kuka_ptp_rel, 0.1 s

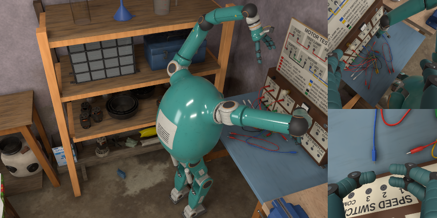R joints 109 95 -118 113 89 -54 -24, 431 -415 101, 21 -3 -98, 47 88 7, 19, tips 0 -19 129, 12 18 130, -12 17 130. L joints 159 31 -75 65 -46 85 -79, 283 -175 612, 26 -46 -85, -93 -34 -11, 126, tips 0 75 145, 12 -74 147, -12 -74 147. Torso joints 476. Base. Camera -837 -966 1350, 40 64 -66, 84 -54 0

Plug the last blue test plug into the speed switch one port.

R: PTP_REL {A1 -0.26, A2 -1.21, A3 -2.75, A4 -0.66, A5 -1.99, A6 2.91, A7 2.84}
L: PTP_REL {A1 0.24, A2 -0.02, A3 0.04, A4 -0.09, A5 -0.01, A6 0.11, A7 0.06}
